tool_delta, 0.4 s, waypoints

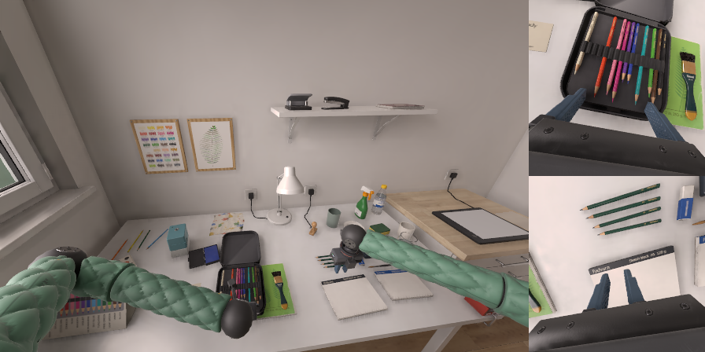R 324 700 543, -1 99 12, 99 0 12, 26. L -89 740 409, -6 83 56, 99 0 11, 104. Base. Camera 791, 0 43 90, 100 0 0

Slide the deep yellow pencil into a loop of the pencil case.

R502619504500501500500 L496500508500499500500 B500500500
